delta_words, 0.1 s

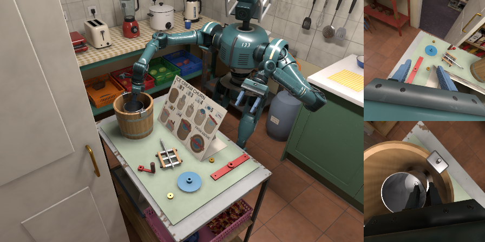R -276 843 1182, -27 96 -3, -9 1 100, 24. L 278 689 915, -49 64 -58, -77 -1 64, 65. Base. Camera 1835, 0 64 77, 100 0 0

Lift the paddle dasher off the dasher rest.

R right 3 up 34 away 2 ccw 1 tipleft 1 open 4 L right 0 B500500500
